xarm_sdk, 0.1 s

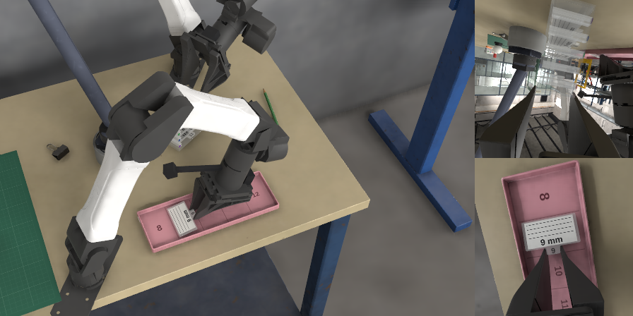R 217 -113 19, -27 -22 -94, -64 77 1, 19. L 135 130 115, -33 -88 -33, 94 -35 0, 50. Camera 480 -834 1127, -15 62 -77, 96 27 2
right.set_servo_cartesian([217.2, -113.4, 19.4, 179.5, -20.3, -139.8])
right.set_gripper_position(215)
left.set_servo_cartesian([134.8, 129.6, 115.3, 180.0, 70.5, 69.3])
left.set_gripper_position(565)

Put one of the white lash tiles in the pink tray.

right.set_servo_cartesian([217.3, -113.2, 19.7, 179.5, -20.2, -139.7])
right.set_gripper_position(385)
left.set_servo_cartesian([134.8, 129.7, 115.2, 180.1, 70.4, 69.4])
left.set_gripper_position(523)
